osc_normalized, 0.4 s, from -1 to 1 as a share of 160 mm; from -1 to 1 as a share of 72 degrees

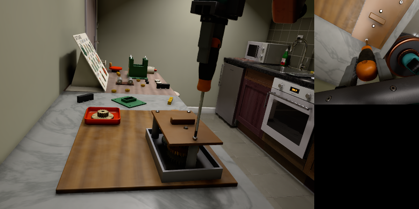R 685 57 294, 2 -1 -100, -59 -81 0, 33. Camera 775 509 334, 0 -95 -32, -100 -4 9

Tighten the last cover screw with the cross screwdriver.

[0.001, 0.003, -0.021, -0.001, -0.001, -0.506, 0.58]
